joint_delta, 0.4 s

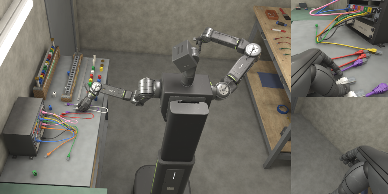R joints 127 44 -112 108 82 -69 65, 545 -160 353, 0 0 -100, 100 0 0, 81, tips 13 -10 103, 18 89 104, 3 90 105, -11 90 102, -24 88 86. L joints 32 0 74 83 -81 -69 128, 251 649 14, 3 68 -73, 100 -5 0, 11, tips 13 -23 104, 13 -56 105, 5 -37 62, -8 -34 55, -18 -33 50. Torso joints 813. Base. Camera -1159 343 1588, 70 -7 -71, -2 -100 8

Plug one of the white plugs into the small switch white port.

R500500500500500500500500 L504502505496499505499495t500495500i500504500m500500500l499500499 B500500500
